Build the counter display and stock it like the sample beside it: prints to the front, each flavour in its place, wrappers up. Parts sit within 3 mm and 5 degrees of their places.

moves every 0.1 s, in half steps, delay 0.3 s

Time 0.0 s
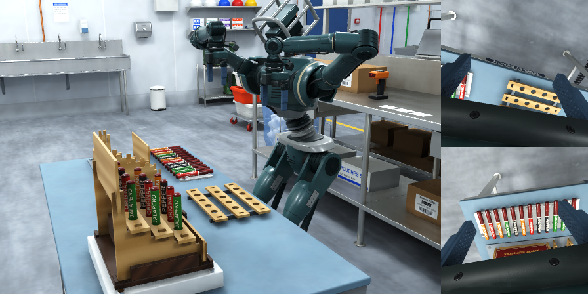C515 R496565739500600501548501412110e477521810 L548578666500600500548500412110e621522648

hold
B501501501
B505504504
B509509508
B514514512
B519519517
B523523521
B527527524
B530530526
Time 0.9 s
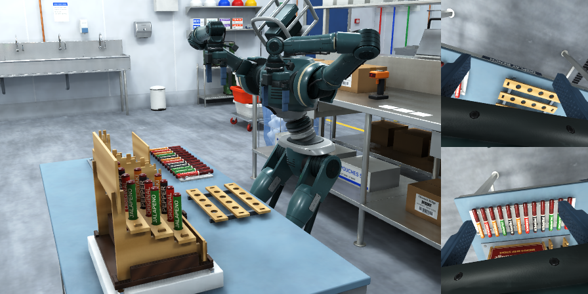C515 R495565733500600501550501413110e475521804 L549577661500600500550500413110e622522644

B533533529
B535536532
B537539534
B538540535
B539540535
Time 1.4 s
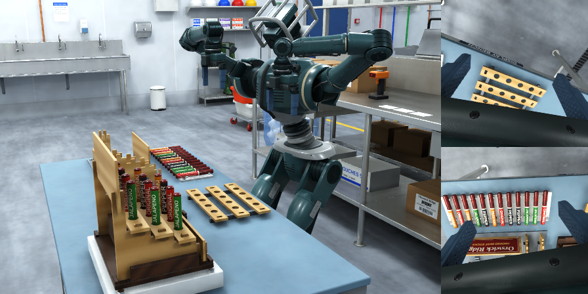C515 R493565706500600501557501418110e467521775 L553577639500600500557500418110e627522629

B540541536
B540541535
B539540535
B537538534
B535536532
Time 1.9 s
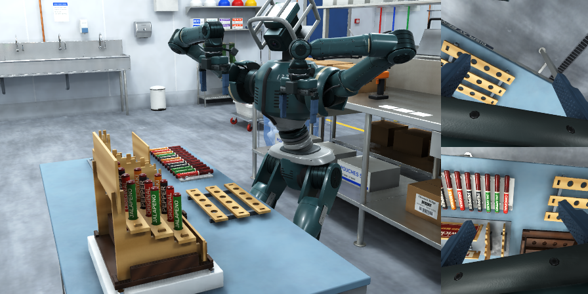C515 R495565667500600501567501426110e460521732 L562577609500600500567500426110e637522608

B533533530
B530531527
B527527524
B523524521
B519519517
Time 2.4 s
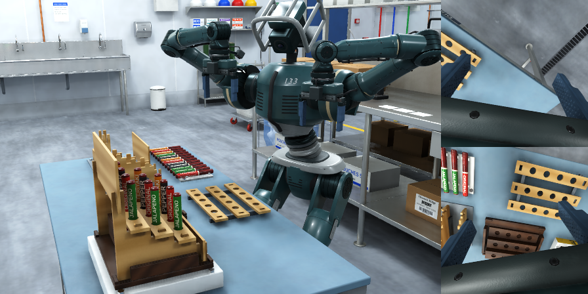C515 R500565631500600501575501434110e458521692 L574578581500600500576501435110e649522589

B515515513
B511510509
B506505505
hold
hold
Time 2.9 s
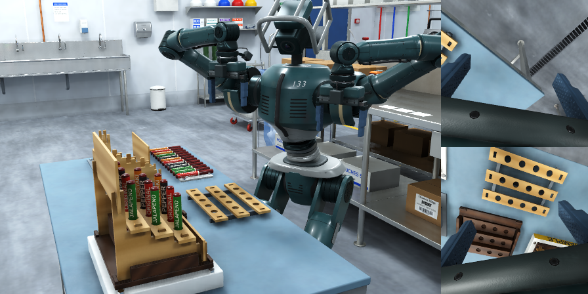C515 R506565610500600501580501440110e459521667 L583578565500600500580501440110e657522579

R479510510499504502460 L506494494503500507500
R455524518498508503460 L511490483506500516500
R431538529498512503460 L516484475510498525500
R416544538497514505460 L521478471511498531500
R406548542497516505460e459540578 L522476469513498535500
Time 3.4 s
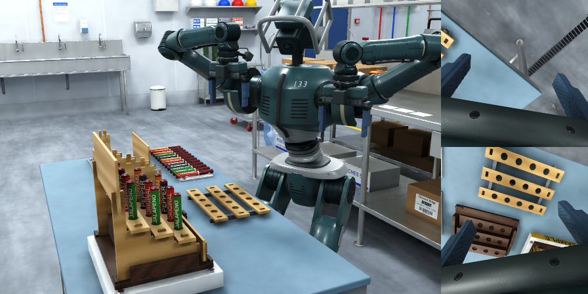C515 R505565608499600501580501440105e458521666 L584577563498600501581502441110e659523578

R405550541497516505460e466540583 L523476467513498535500
R405550541497516505467 L523476467512500534500
R406550542497516505500 L523474467512500534500
R406550542496516507500 L523472467513498535500
R406550542496516507500 L523472467513498535500
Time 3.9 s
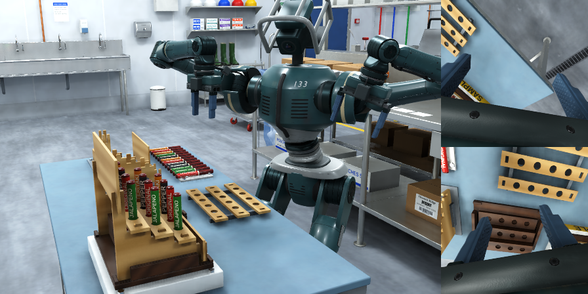C515 R484576618496600498572502430060e448531683 L589572556470595511577531444110e670548575

R406550542497516505500 L523474467512498534500
R406552542497516505500e500544569 L523472467512500534500
R406552542497516505500e505538565 L523472467513500535500
R406550542496516507500 L526470467513498535500
R407552540496516507500 L526472467512498534500
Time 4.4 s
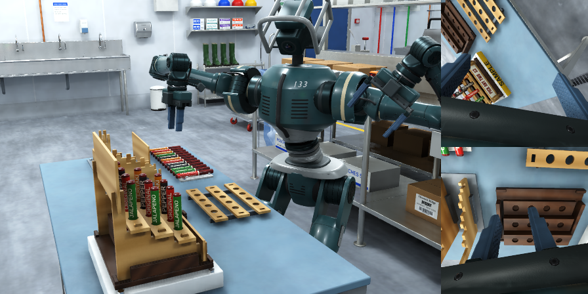C515 R459590629491599495561502421036e444545703 L595565547442579521563559449110e667574571

R409554541496516507500 L526470467512498534500
R409554541497516505500 L526470467513498535500
R413554539497516505500 L526470467513498532500
R430550531497512505500 L520476473509500527500e498502499
R452540523497510505500 L515482481506500520500
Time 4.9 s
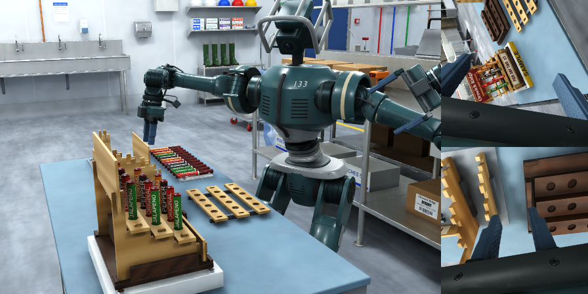C515 R435603639486599493549501413036e446555718 L602557539421554528541581458110e664583570

R476520511 L509492489505500510500
R491506503
R498500499
hold
hold
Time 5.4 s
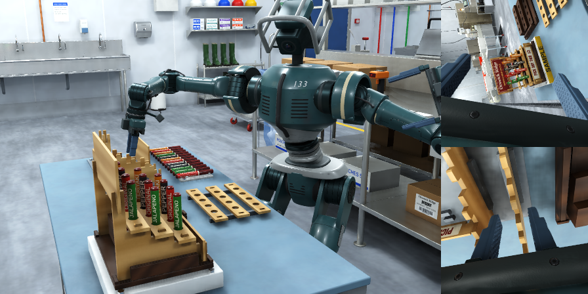C515 R420615647482598492540500408036e448560724 L607552533411534532522591465110e663585569

hold
R502500497
hold
hold
hold
R500516500
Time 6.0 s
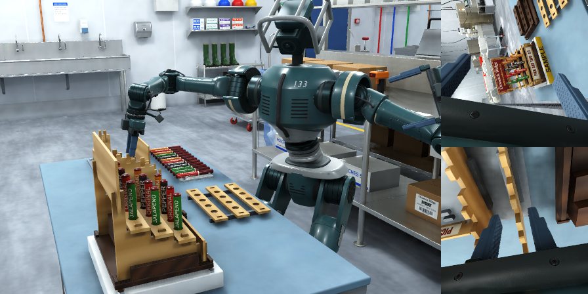C515 R420615646481598492540500408036e448560724 L607552532411534532522591465110e663584569

R501534498
R500554500
R500560500500498500500
R502552501
R502536501
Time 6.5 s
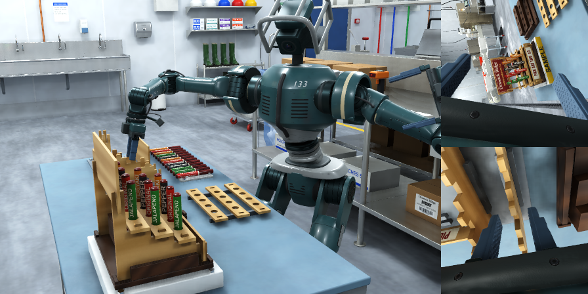C515 R420619646481598492540500408036e448560724 L607552532411534532522591465110e663584569

R500518500
hold
hold
hold
R500500500500500500464
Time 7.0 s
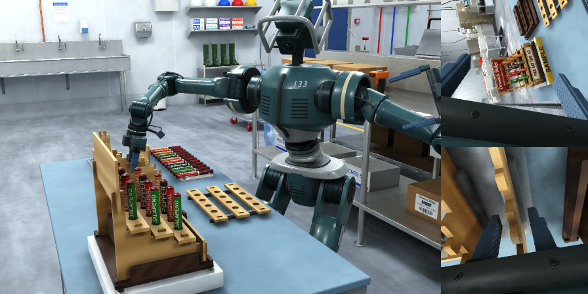C515 R420629646482598492541500409036e448562723 L607552532411534532522591465110e663584569

hold
hold
hold
hold
hold
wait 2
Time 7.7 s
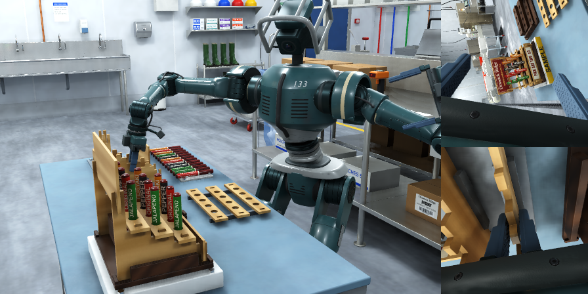C515 R420629646482598492541500409009e448562723 L607552532411534532522591465110e663584569

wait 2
R501480498
R501458498
R503436488
R509430475e494478480
R518436447
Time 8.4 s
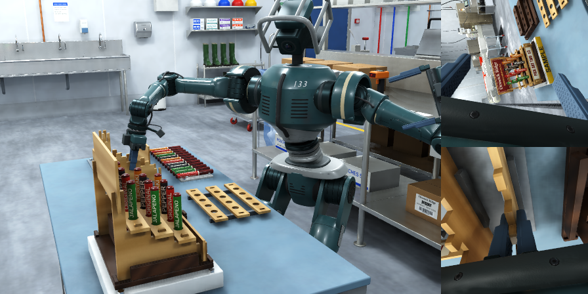C515 R420627646482598492541500409008e448562723 L607552532411534532522591465110e663584569

R524448423502500501500
R530464405
R532476399
R532484399 L500500500
R533488397
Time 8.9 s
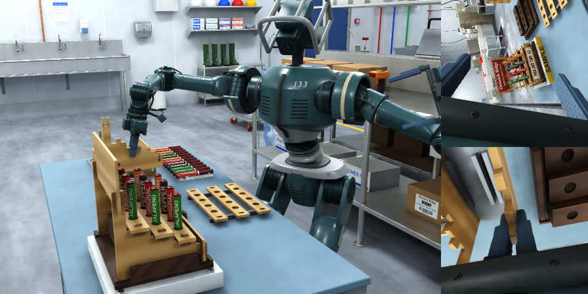C515 R424611634481598493541501409008e445556715 L607552533411534532522591465110e663584569

R533492397e502474401
R533496397
R533498397
R533500397
R533502397
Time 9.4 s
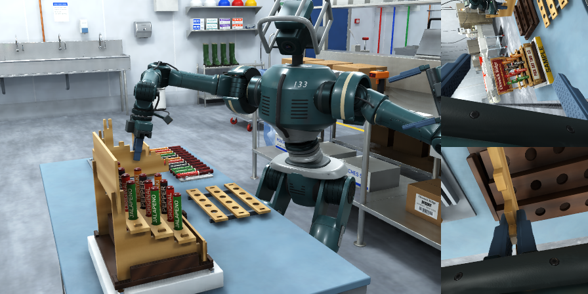C515 R432608607481598493541502409008e442549689 L607552532411534532522591465110e663584569

R533504397
R533508397
R531508404497498501500
R525512421
R517510444
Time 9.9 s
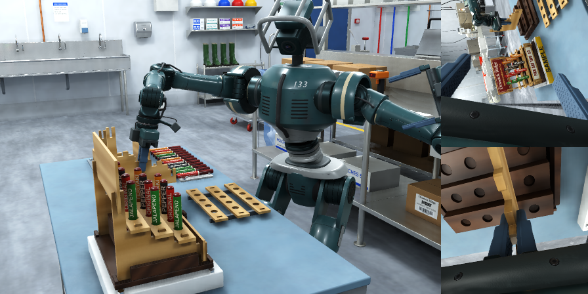C515 R441609580481598493541502409008e448548662 L607552532411534532522591465110e663584569

R510506470
hold
hold
hold
hold
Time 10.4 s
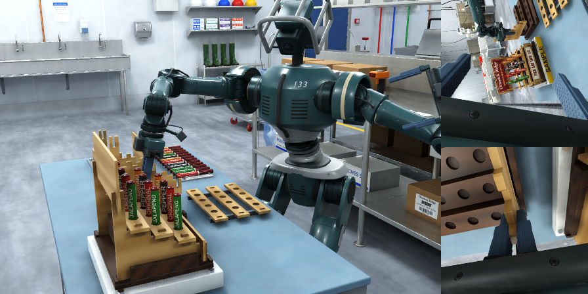C515 R446611565481598492541501409008e457551645 L607552532411534532522591465110e663584569

hold
R497500501
hold
R499500502
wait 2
R500506500
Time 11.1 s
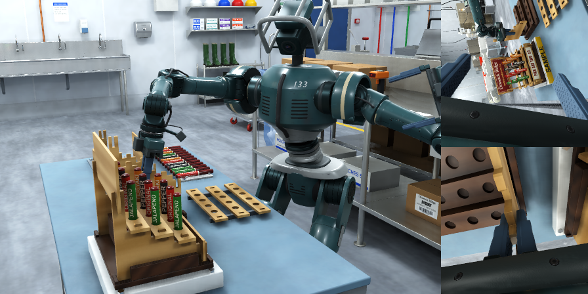C515 R445611565481598492541501409008e457551645 L607552532411534532522591465110e663584569

R501512498
R503520499
R501522498
R500528500
R499532502
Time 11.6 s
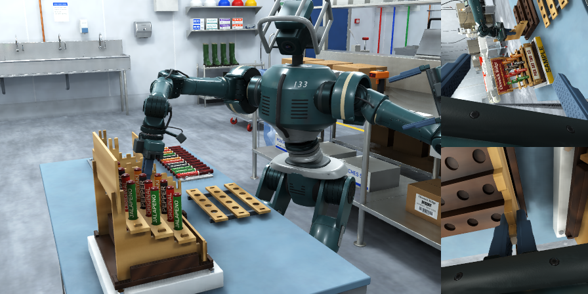C515 R446613565481598492541501409008e457552645 L607552532411534532522591465110e663584569

R501532503
R500528500
R500532500
R500544500
R500556500
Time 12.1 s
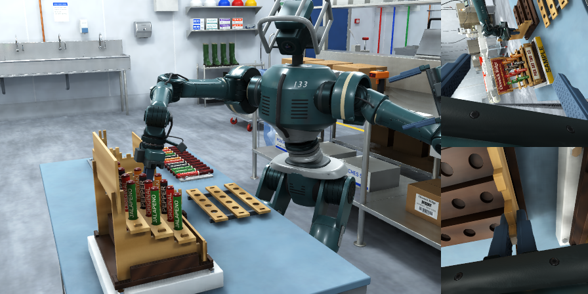C515 R446619565481598492541500409008e456555644 L607551533411534532522591465110e663584569

R498542499
R502512501
R502502501
hold
hold
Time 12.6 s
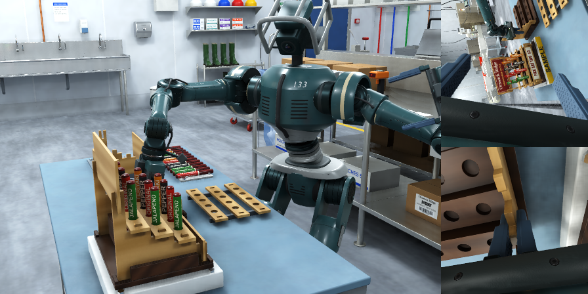C515 R446628565481598492541501409008e456559644 L607552532411534532522591465110e663585569

R500500500501500498528
hold
hold
hold
hold
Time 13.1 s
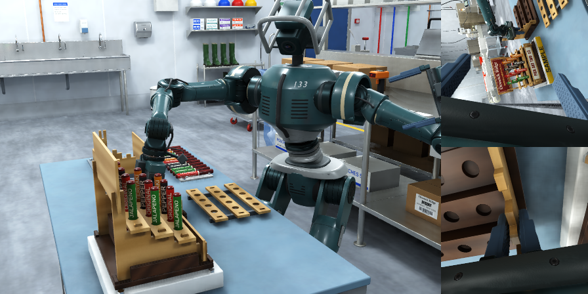C515 R446628565481598492541501409018e456559644 L607552532411534532522591465110e663584569

hold
hold
hold
R500480500
R500458500
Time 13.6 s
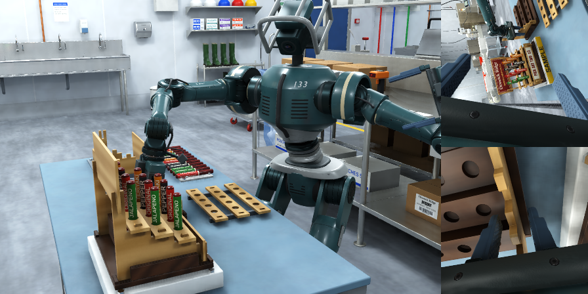C515 R446628565481598492541501409036e457559644 L607552532411534532522591465110e663584569

R500440500499502502500e500464507
R498440506e499462509
R490448527
R480462554
R472474580
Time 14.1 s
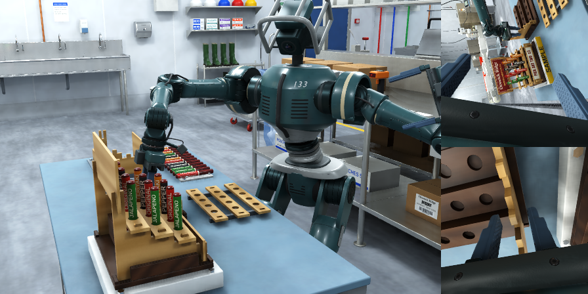C515 R446619565480598492541500409036e456556644 L607551532411534532522591465110e663584569

R467486595
R465494601501500498500
R464498603
R464498603
R464498603
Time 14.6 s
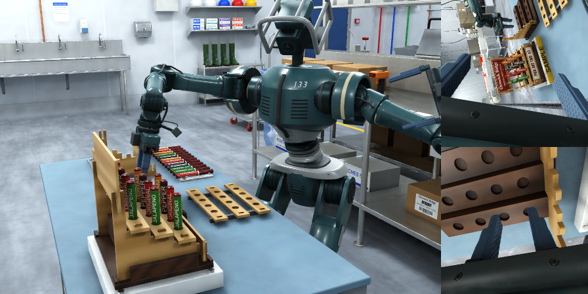C515 R440611583480598492541500409036e449549660 L607552532411534532522591465110e663584569

R465500601
R465502601e494506598
R464502603
R464502603
R464504603
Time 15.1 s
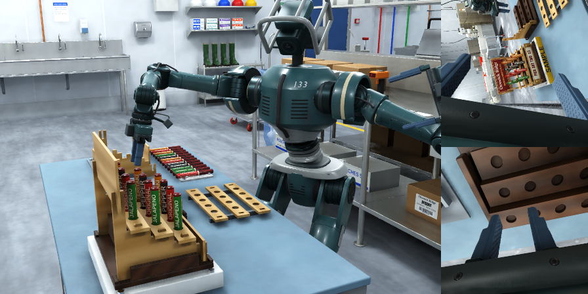C515 R431611610481598492541500409036e442550687 L607552532411534532522591465110e663584569

R465504601
R465504601
R465506601
R465508601
R466510597
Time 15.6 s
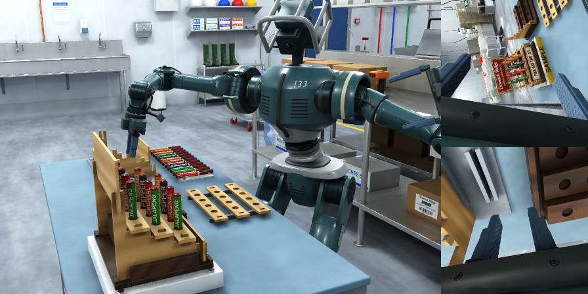C515 R422612636481598492541500409036e444555713 L607552532411534532522591465110e663584569

R472514580
R480516556
R489510528
hold
R500500500
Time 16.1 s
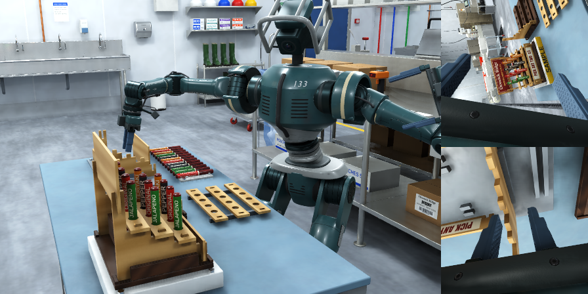C515 R414614660482598492541500409036e453564733 L607551533411534532522591465110e663584569

hold
R500504500
R500518500
R502534501
R502550501
R502558501
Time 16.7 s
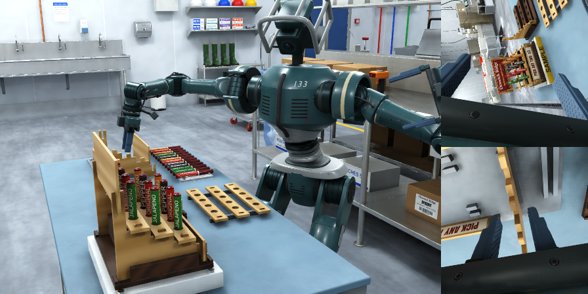C515 R413615662481598492541500409036e455565735 L607552532411534532522591465110e663584569

R500550500
R501536498
R501518498499500502500
R500506500
hold
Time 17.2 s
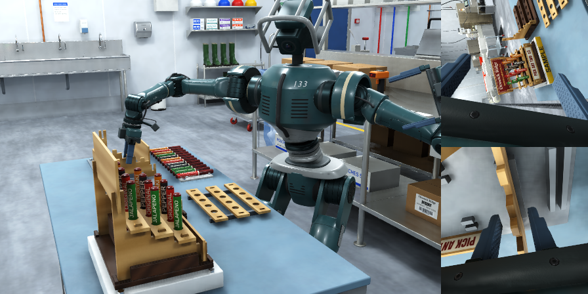C515 R413627662482598492541500409036e454565735 L607552532411534532522591465110e663584569

hold
R500500500500500500464
hold
hold
hold
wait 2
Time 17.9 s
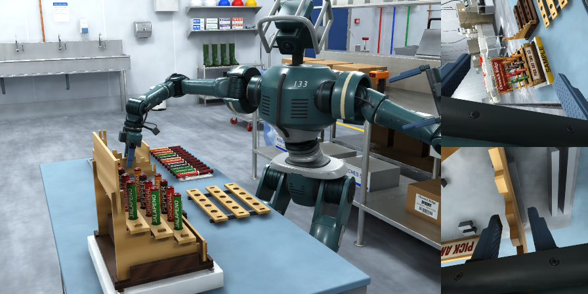C515 R413629662481598492541500409036e454565735 L607552532411534532522591465110e663584569

hold
hold
hold
hold
R500478500
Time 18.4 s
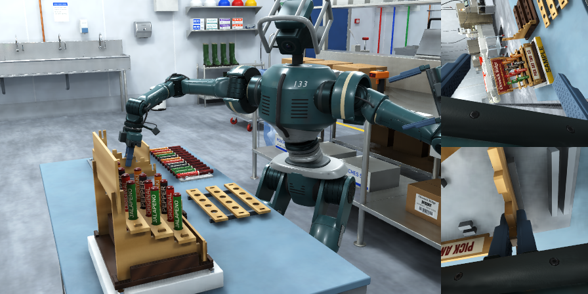C515 R413629662481598492541500409008e455565735 L607552532411534532522591465110e663584569

R500456496
R503442481
R507440459
R514448430
R519460408e462464426
R522472395e461458413
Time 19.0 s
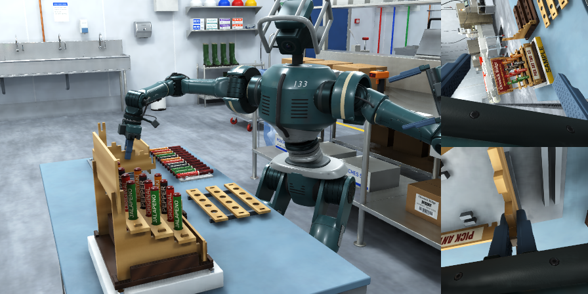C515 R414621660481598492541500409008e454565735 L607551533411534532522591465110e663584569

R521478394e467456407
R522484395e474464404
R521486397
R519494415
R514500438500498500500
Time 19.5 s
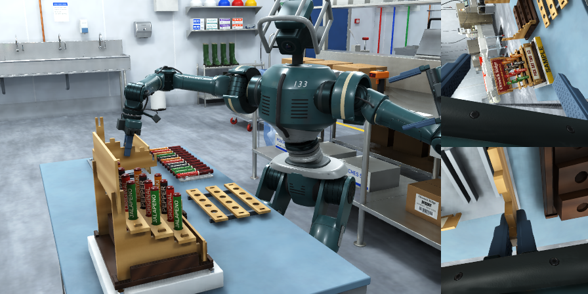C515 R418612635481598492541501409008e445556716 L607552532411534532522591465110e663585569

R507502467
hold
hold
hold
R499506502
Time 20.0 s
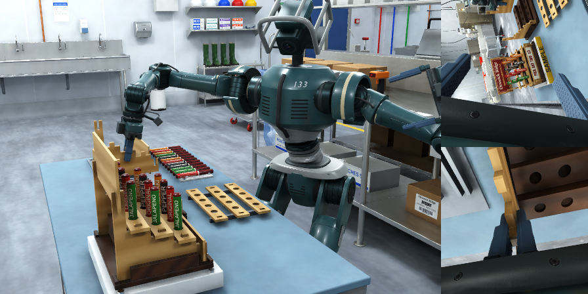C515 R422611619481598493541501409008e442551698 L607552532411534532522591465110e663584569

R499512502
R499520502
R499524502
R499530502
R500532500497500501500
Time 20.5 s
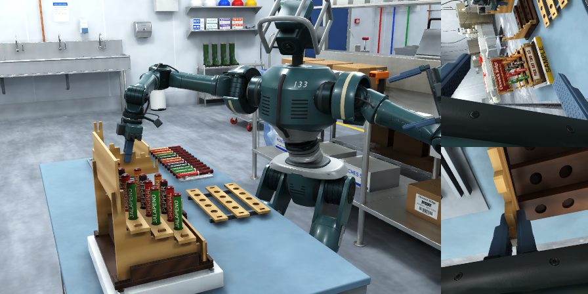C515 R422613619481598492541501409008e442552698 L607552532411534532522591465110e663584569

R500530500
R502528501
R500526500
R500530500
R500528500
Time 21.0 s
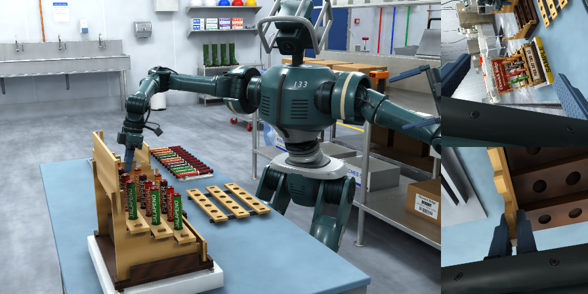C515 R422621619481598491541500409008e441554698 L607552532411534532522591465110e663584569

R500526500
R500516500
hold
hold
R500500500501500498526
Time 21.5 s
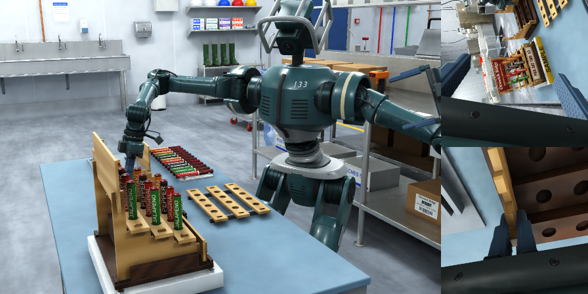C515 R422628619481598491541500409008e441557697 L607552532411534532522591465110e663584569

hold
hold
hold
hold
hold
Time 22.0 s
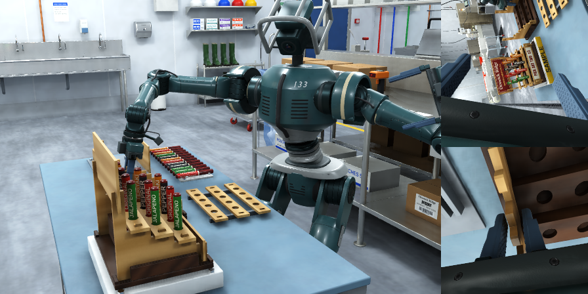C515 R422628619481598492541500409025e441557697 L607552532411534532522591465110e663584569

hold
hold
hold
hold
R500478500
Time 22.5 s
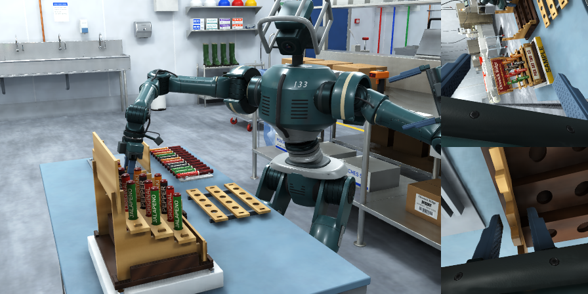C515 R422628619481598492541500409034e441557697 L607552532411534532522591465110e663584569

R500456500501500503500
R502440501
R500438504500502500500e503478509
R489444517499512497500e505478515
R478456534499524497500
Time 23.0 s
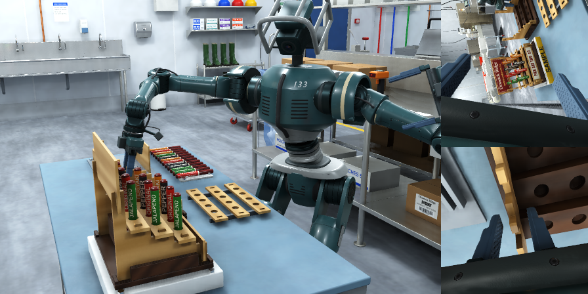C515 R422622619480598492541501409034e441556697 L607552532411534532522591465110e663584569

R469474551499532494500
R463488564497536493500
R460500569497540493500
R460504569499540494500
R460506569499538494500
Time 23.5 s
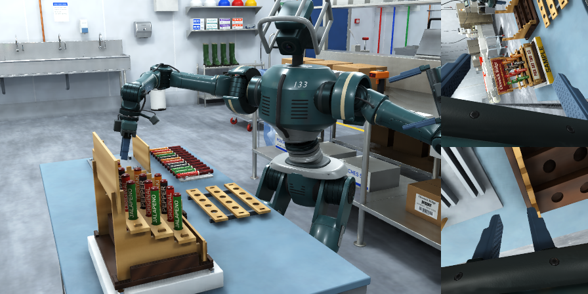C515 R417611627482598494525499403034e442552703 L607552532411534532522591465110e663584569

R458508568499538494500
R458510568499538494500
R461512568499538494500
R461514568499538494500
R461514568499538494500
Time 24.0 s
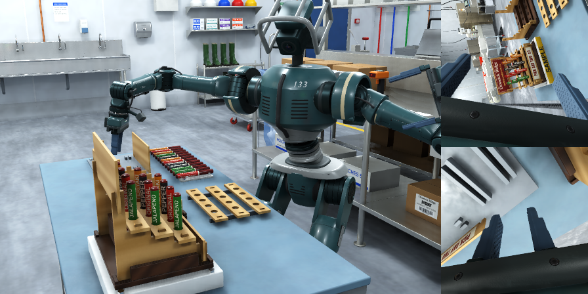C515 R407612645486599498489497401034e445556715 L607552533411534532522591465110e663584569

R461514568498538496500
R461514568498538496500
R461514568499538494500
R461516568499538494500
R461518568499538494500
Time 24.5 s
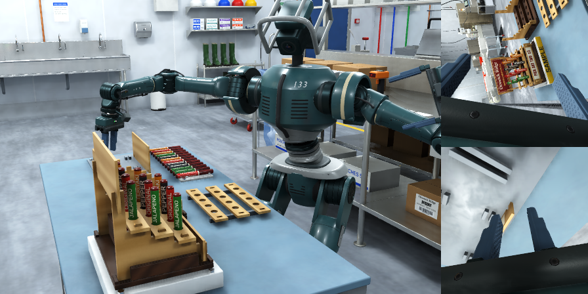C515 R397616663490599500456496410034e447560722 L607552532411534532522591465110e663584569

R462518566499538494500
R460518565498538496500
R462520566498538496500
R462522566499538494500e497496491
R464524563499538494500e495494482
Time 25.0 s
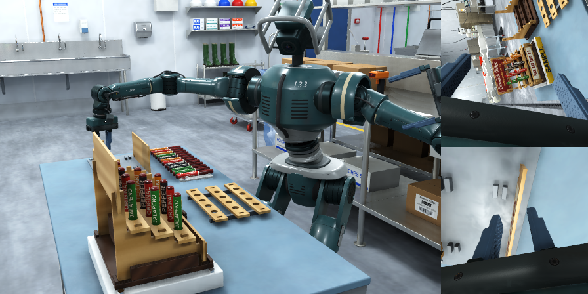C515 R387620680496600501428498431034e449562725 L607552532411534532522591465110e663584569

R470522547499530497500
R478520534499522497500
R489512517500512500500
hold
hold
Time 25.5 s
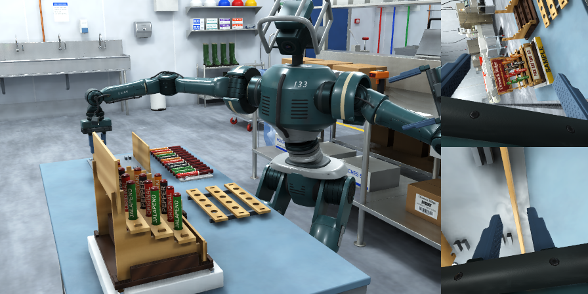C515 R378626695500600501410500456034e448562723 L607552532411534532522591465110e663585569

R500500500500500500500
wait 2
R501520498
R503542499
R503550499
R501540498
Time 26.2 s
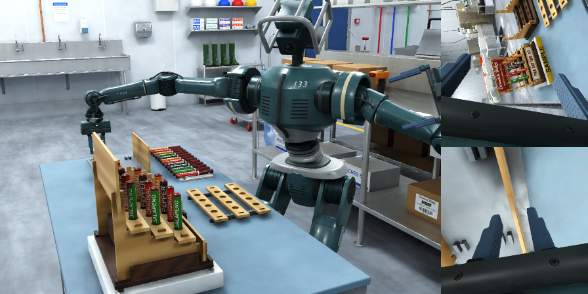C515 R377627697500600501409500459034e447562722 L607552532411534532522591465110e663584569

R500522500
hold
R500500500
hold
hold
